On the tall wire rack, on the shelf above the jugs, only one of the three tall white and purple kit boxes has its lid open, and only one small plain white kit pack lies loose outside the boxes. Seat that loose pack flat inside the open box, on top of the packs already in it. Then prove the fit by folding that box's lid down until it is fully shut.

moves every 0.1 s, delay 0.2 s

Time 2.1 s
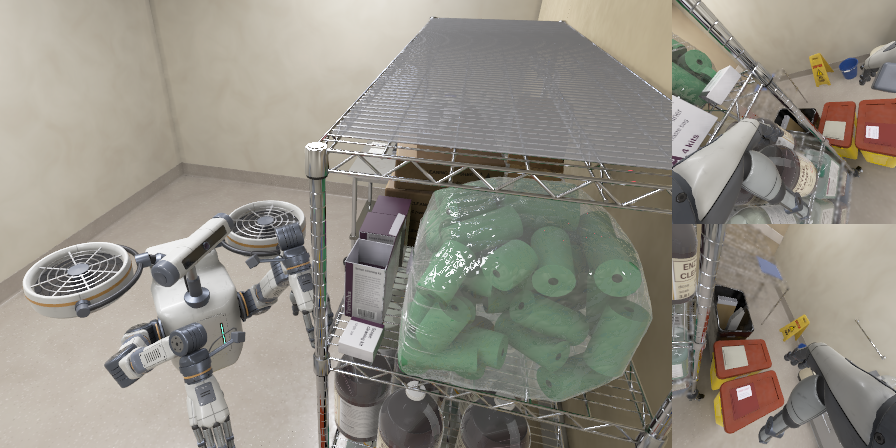C531 R439721391500600500548500412096t515488623i521606624m504606625r487607622l472604602e373711428 L483688438500600500452500588096t515512623i521394624m504394625r487393622l472396602e465693499

hold
L499500499498497502500
L498499497496491505500
L496498494493485510500
L494497492490478514500
L494496490487472518500
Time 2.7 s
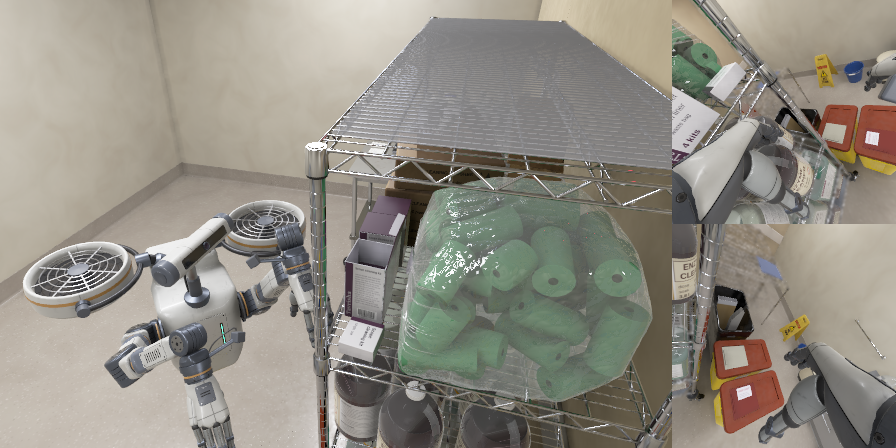C531 R439721391500600500548500412096t515488623i521606624m504606625r487607622l472604602e373711428 L481688436492600494441500581096t515512623i521394624m504394625r487393622l472396602e466693500

L494495488484467521500
L494494487482464524500
L495493488481463526500
L497492489481463527500
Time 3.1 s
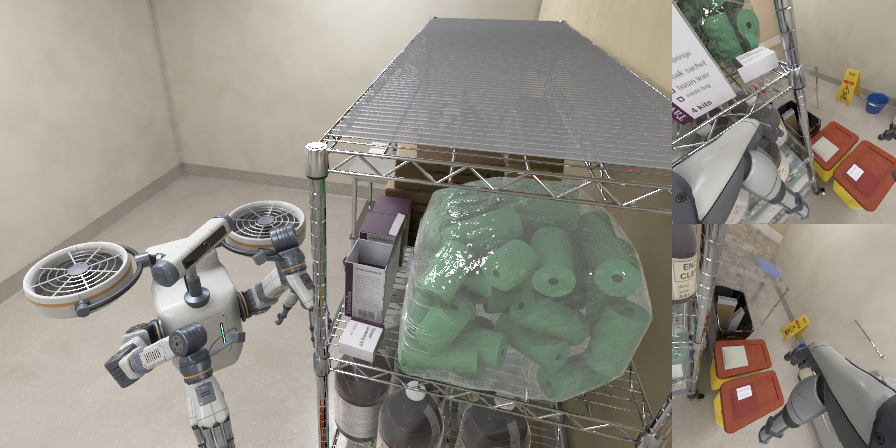C531 R439721391500600500548500412096t515488623i521606624m504606625r487607622l472604602e373711428 L478685430473589463411492546096t515512623i521394624m504394625r487393622l472396602e469694502

L499492491481464527500
L500493492480465528500
L501493494479465528500
L503494496480466529500
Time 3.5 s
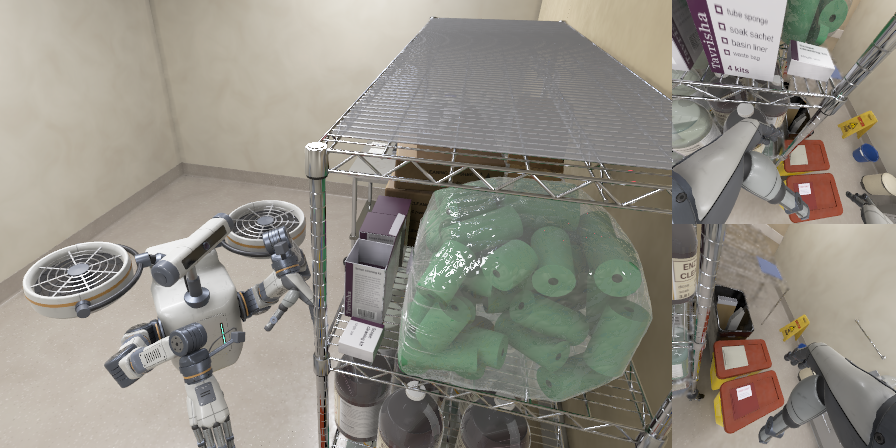C531 R439721391500600500548500412096t515488623i521606624m504606625r487607622l472604602e373711429 L477681424473561425408460501096t515512623i521394624m504394625r487393622l472396602e471695503

L504495497480466530500
L505496499479467530500
L506498501479468530500
L506500502479468531500
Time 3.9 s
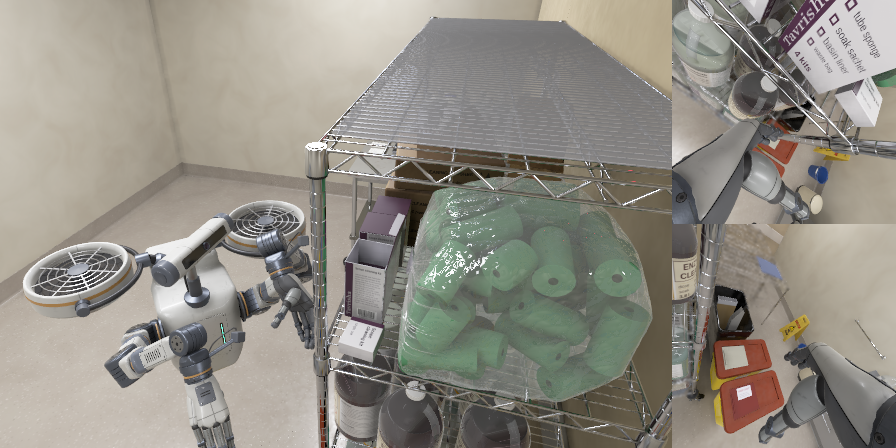C531 R439721391500600500548500412096t515488623i521606624m504606625r487607622l472604602e373711429 L480677422499527404440423479096t515512623i521394624m504394625r487393622l472396602e473696505

L505501503480469532500
L505503504480470532500
L506505504479470532500
L506507504479471533500
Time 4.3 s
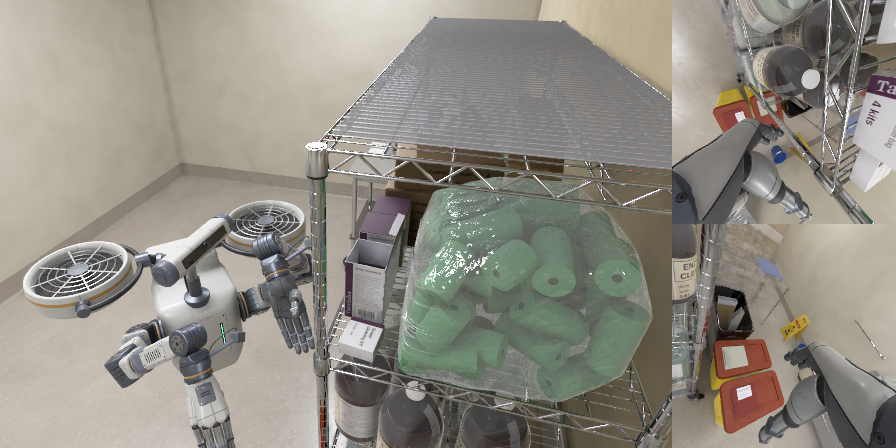C531 R439721391500600500548500412096t515488623i521606624m504606625r487607622l472604602e373711429 L483677423538505407491401491096t515512623i521394624m504394625r487393622l472396602e475697505

L504509504479472534500
L503510504479472535500e505503504
L502511504480473535500
L500511503479473536500
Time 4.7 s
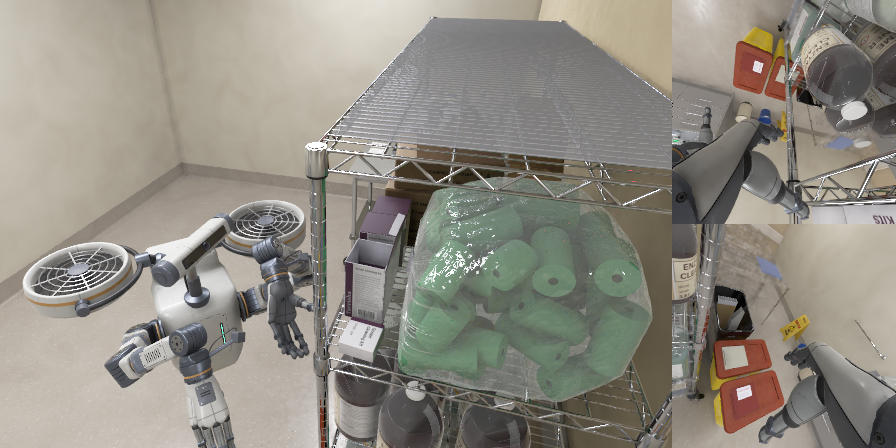C531 R439721391500600500548500412096t515488623i521606624m504606625r487607622l472604602e373711429 L487681426571508430537411528096t515512623i521394624m504394625r487393622l472396602e478699506

L500513501479473536500
L499513500480474536500
L497512499481477536500
L496510498482479534500
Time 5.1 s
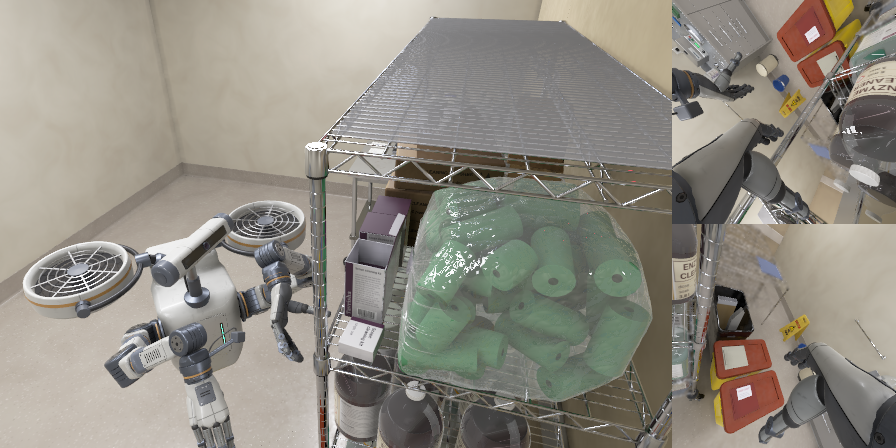C531 R439721391500600500548500412096t515488623i521606624m504606625r487607622l472604602e373711429 L487687428584533456555452569096t515512623i521394624m504394625r487393622l472396602e480701507

L497509497486482528500
L497507497489486523500
L497504498492491516500
L498502499495495509500
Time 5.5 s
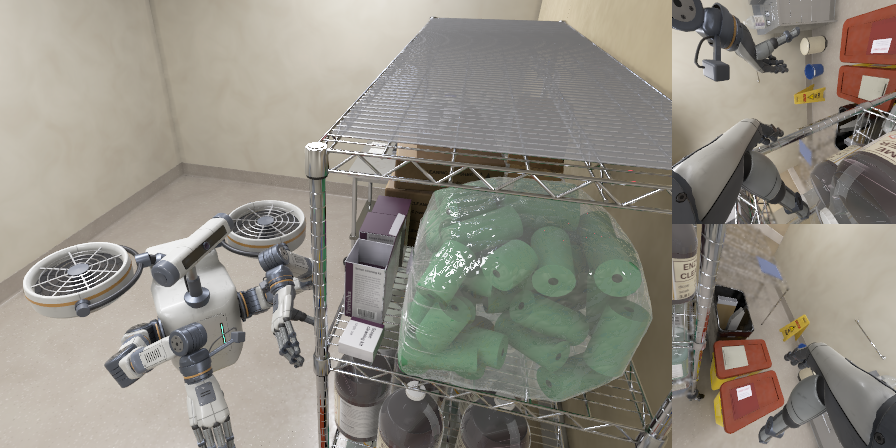C531 R439721391500600500548500412096t515488623i521606624m504606625r487607622l472604602e373711429 L485692427573560468545493589096t515512623i521394624m504394625r487393622l472396602e483704507

hold
hold
hold
R500499500 L500499500
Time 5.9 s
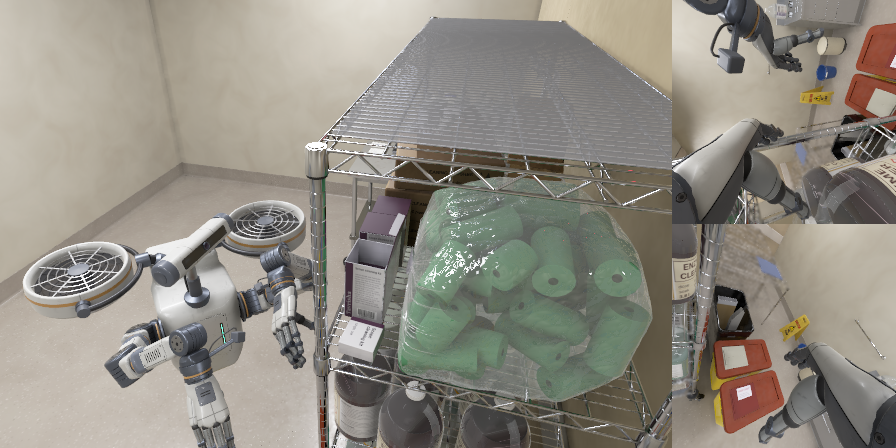C531 R439721391500600500548500412096t515488623i521606624m504606625r487607622l472604602e373711429 L485693427570564468541500591096t515512623i521394624m504394625r487393622l472396602e483704507

R500495500e500495500 L500495500e499493502
R500490500e500490500 L500490500e499488502
R500486500e499486499 L500486501e500485501
R500483500e500482500 L500483500e500482500
R500478500e501479501 L500479500e499479499
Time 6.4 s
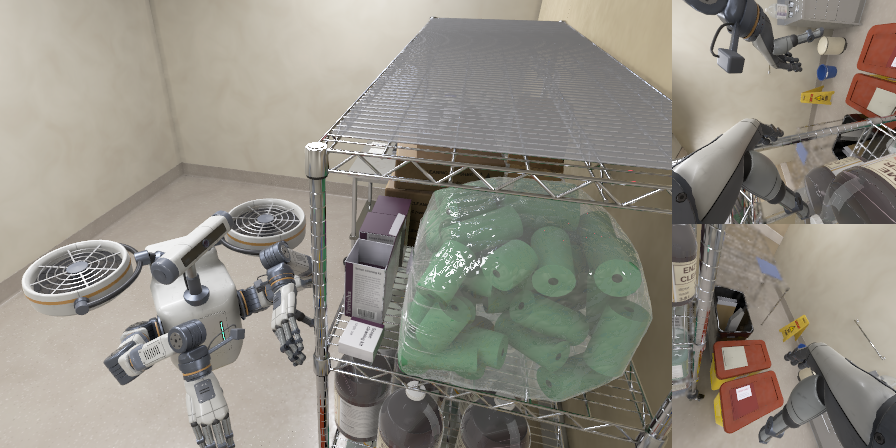C531 R439716391500600500548500412096t515488623i521606624m504606625r487607622l472604602e373707429 L485689427570564468541500591096t515512623i521394624m504394625r487393622l472396602e483700507

R500474500e503476503 L500475500e497477498
R500476500e502477503 L500476500e498478498
R500479500e501479501 L500478500e499479499
R500482500e499482499 L500482500e500481500
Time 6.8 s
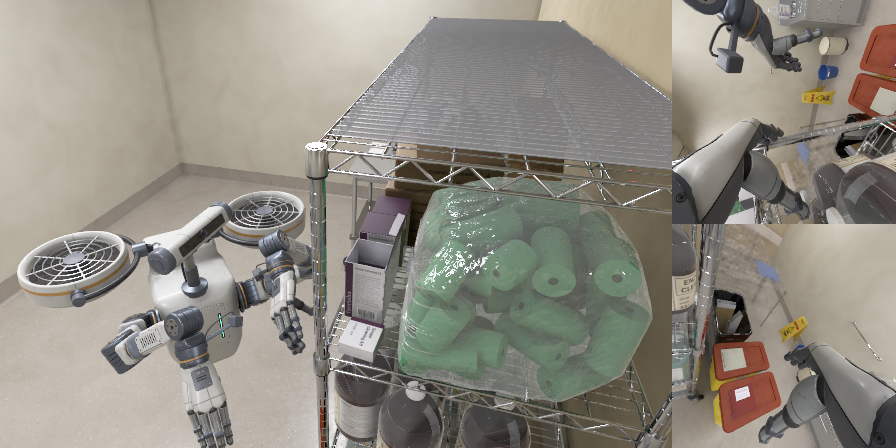C531 R439706391500600500548500412096t515488623i521606624m504606625r487607622l472604602e374697430 L485678427570564469541500591096t515512623i521394624m504394625r487393622l472396602e482690507

R500482500e500482499 L500481500e500481500
R500482500e500481499 L500481500e500481500
R500480500e500480500 L500480500e500480500
R500480500e500480500 L500481500e500480500
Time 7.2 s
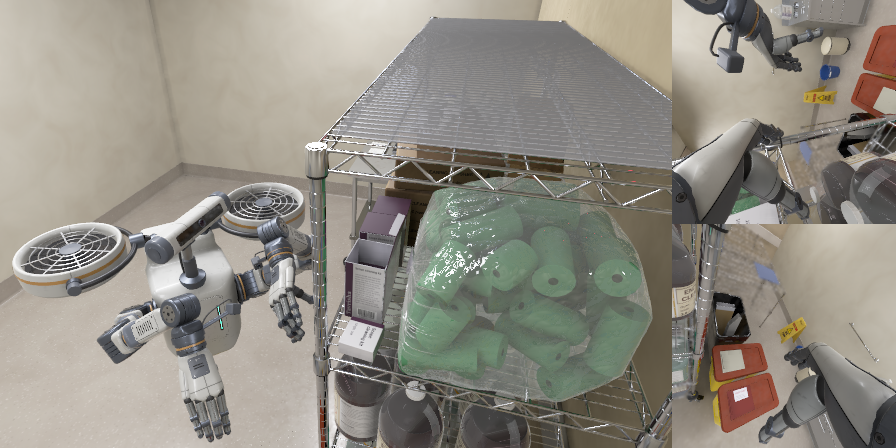C531 R439698391500600500548500412096t515488623i521606624m504606625r487607622l472604602e374689430 L485670427570564468541500591096t515512623i521394624m504394625r487393622l472396602e482682507

R500481500e500481500 L500482500e500481500
R500482500e500482499 L500482500e500481500
R500480500e500480500 L500480500e500480500
R500480500e500479500 L500480500e500479500
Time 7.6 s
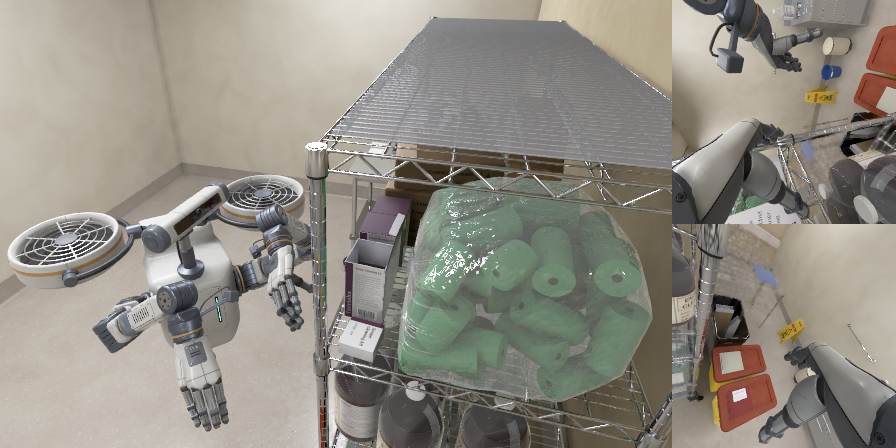C531 R439689391500600500548500412096t515488623i521606624m504606625r487607622l472604602e374681430 L485662427570564469541500591096t515512623i521394624m504394625r487393622l472396602e482673507

R500481500e500480499 L500481500e500480500
R500481500e500481500 L500480500e500480499
R500480499e500480500 L500480500e500480499
R500480500e500480500 L500481500e500480500
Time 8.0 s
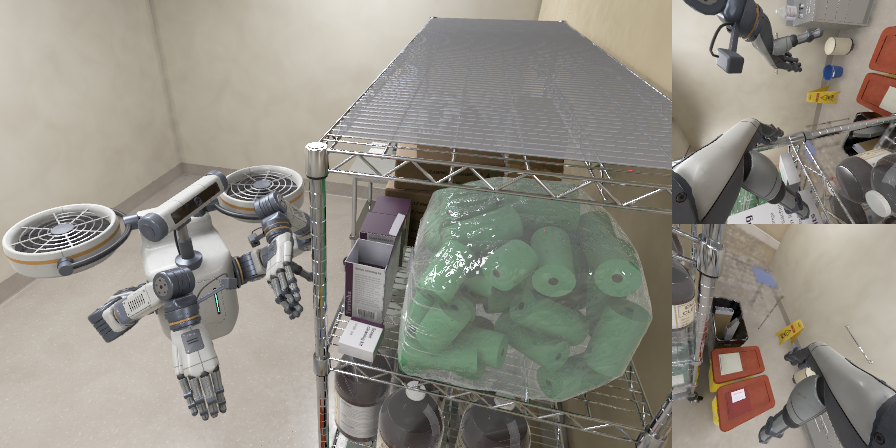C531 R439679391500600500548500412096t515488623i521606624m504606625r487607622l472604602e374672430 L485651427570564468541500591096t515512623i521394624m504394625r487393622l472396602e482665507

R500481500e500481500 L500481500e500481500
R500481500e500481500 L500480500e500480500
R500481500e500481499 L500481500e501481500
R500480500e500480500 L500480500e500480500
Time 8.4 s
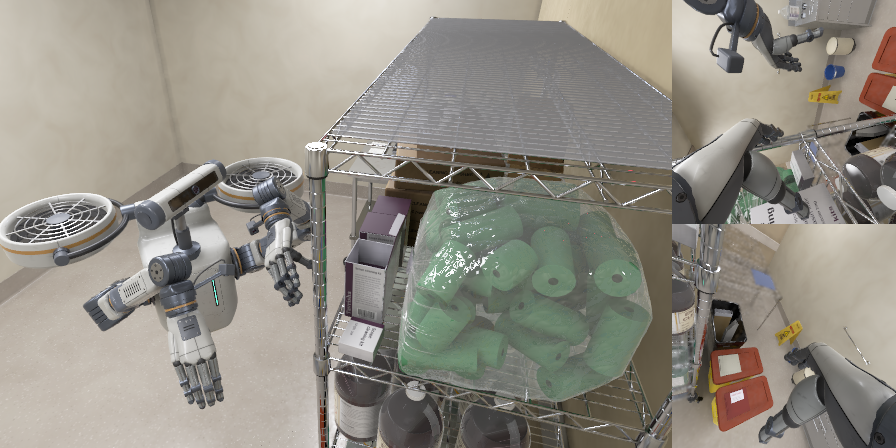C531 R439672391500600500548500412096t515488623i521606624m504606625r487607622l472604602e374663430 L485644427570564469541500591096t515512623i521394624m504394625r487393622l472396602e482656507

R500481500e500481500 L500481500e500480500
R500480500e500480500 L500480500e500480500
R500481500e500481499 L500481500e501481500
R500483500e498482498 L500484500e502482501
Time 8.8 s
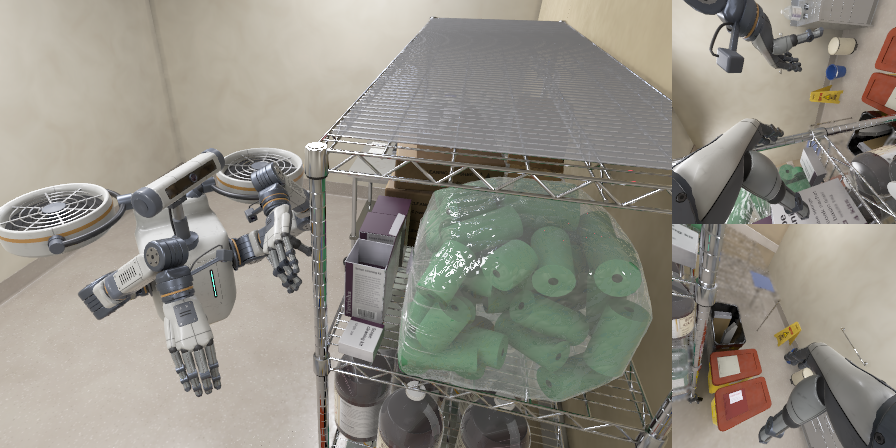C531 R439663391500600500548500412096t515488623i521606624m504606625r487607622l472604602e374655430 L485635427570564468541500591096t515512623i521394624m504394625r487393622l472396602e482647507

R500488500e496485496 L500488500e503484502
R500493500e498490497 L501492500e502490501
R500497500
hold
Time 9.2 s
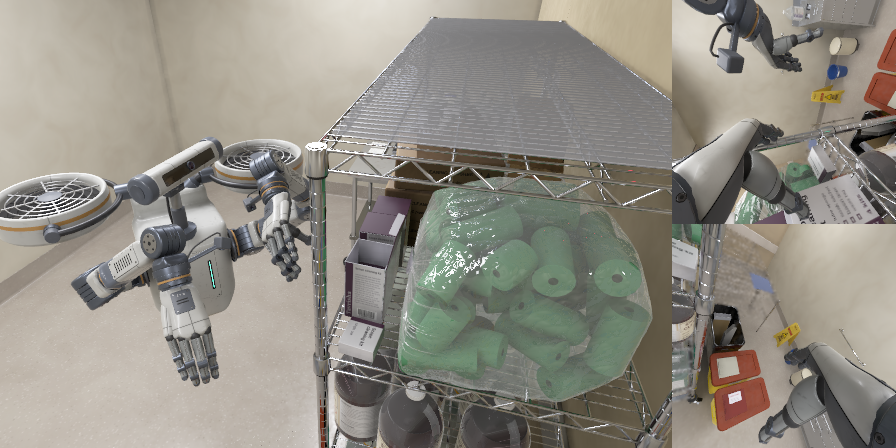C531 R439658391500600500548500412096t515488623i521606624m504606625r487607622l472604602e373648428 L485630427570564468541500591096t515512623i521394624m504394625r487393622l472396602e483641507

hold
L499499500
R500499500
hold
Li499500500m500507500r500502500
